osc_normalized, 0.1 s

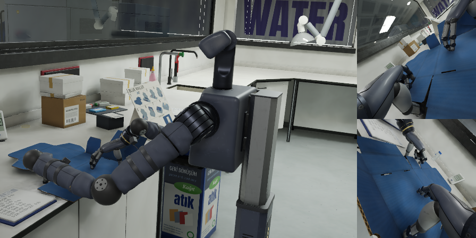R 508 23 17, 14 0 -99, 87 49 12, 96, tips 14 -13 122, 21 105 124, 4 108 125, -12 107 121, -28 101 104. L 660 202 18, 24 -40 -88, -45 76 -47, 28, tips 16 -17 106, 16 -77 107, 6 -44 74, -10 -40 66, -21 -39 60. Base. Camera -349 1374 622, 37 -90 -23, -92 -39 6

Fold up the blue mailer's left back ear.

[0.002, 0.000, -0.007, -0.002, 0.069, 0.002, -0.85, 0.000, 0.000, 0.000, 0.000, 0.000, 0.000, -0.006, -0.007, -0.007, 0.000, 0.000, 0.000, 0.000, 0.000, 0.000, 0.000, -0.003, 0.017, 0.000, 0.000, 0.000, 0.42, 0.000, 0.000, 0.000, 0.000, 0.000, 0.000, 0.000, 0.000, 0.000, 0.000, 0.000, 0.000, 0.000, 0.000, 0.000, 0.000, 0.000, 0.000]
